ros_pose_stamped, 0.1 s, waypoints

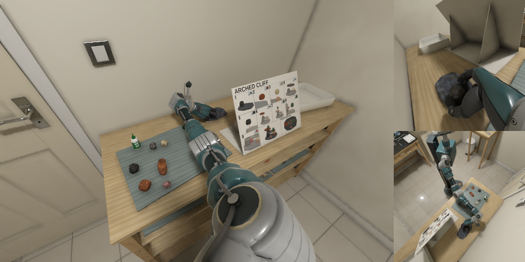R 444 -734 37, 9 -74 -67, -99 -11 0, 67, tips 15 6 124, 24 87 126, 7 88 126, -10 40 66, -22 39 59. Base. Head -57 41. Camera 99 -76 535, 40 -63 -66, -84 -54 0
pose: {position: {x: 0.4436, y: -0.7338, z: 0.0369}, orientation: {x: 0.682, y: -0.609, z: 0.303, w: 0.269}}
gripper: {position: 0.0668}
thumb: {thumb_x: 0.0154, thumb_y: 0.0057, thumb_z: 0.1239}
index: {index_x: 0.0239, index_y: 0.0872, index_z: 0.1257}
middle: {middle_x: 0.0068, middle_y: 0.0878, middle_z: 0.1257}
ring: {ring_x: -0.0097, ring_y: 0.0400, ring_z: 0.0658}
little: {little_x: -0.0217, little_y: 0.0390, little_z: 0.0595}
base: {forward: 0.0000, left: 0.0000, turn_left: 0.000}
head: {pan: -1.000, tilt: 0.720}

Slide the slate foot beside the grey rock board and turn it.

pose: {position: {x: 0.4420, y: -0.7344, z: 0.0400}, orientation: {x: 0.763, y: -0.529, z: 0.296, w: 0.222}}
gripper: {position: 0.0674}
thumb: {thumb_x: 0.0147, thumb_y: 0.0048, thumb_z: 0.1242}
index: {index_x: 0.0238, index_y: 0.0874, index_z: 0.1257}
middle: {middle_x: 0.0067, middle_y: 0.0880, middle_z: 0.1258}
ring: {ring_x: -0.0098, ring_y: 0.0403, ring_z: 0.0659}
little: {little_x: -0.0216, little_y: 0.0390, little_z: 0.0601}
base: {forward: -0.0001, left: -0.0004, turn_left: 0.001}
head: {pan: -0.998, tilt: 0.720}
